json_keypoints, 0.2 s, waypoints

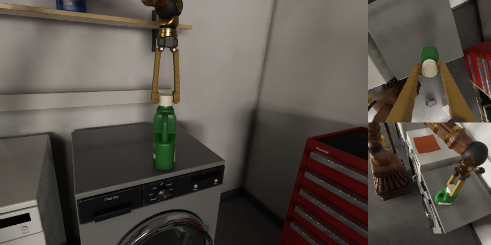R 795 480 273, 0 0 -100, 97 -24 0, 57. Camera 477 -267 457, 45 83 -33, 89 -46 6
{"arm": {"points": [795.5, 480.3, 392.7, 758.2, 489.6, 272.8, 832.5, 471.0, 272.7]}}

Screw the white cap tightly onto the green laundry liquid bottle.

{"arm": {"points": [795.5, 481.2, 394.8, 745.0, 493.5, 274.8, 845.6, 467.7, 274.7]}}
